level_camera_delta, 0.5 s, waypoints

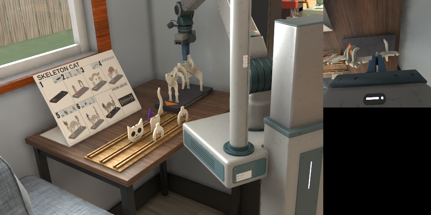R 82 476 1711, -1 100 1, 61 0 79, 5. Base. Camera 1430, -3 39 92, 100 7 0

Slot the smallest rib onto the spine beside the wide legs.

R500512499500500500495 B500500500
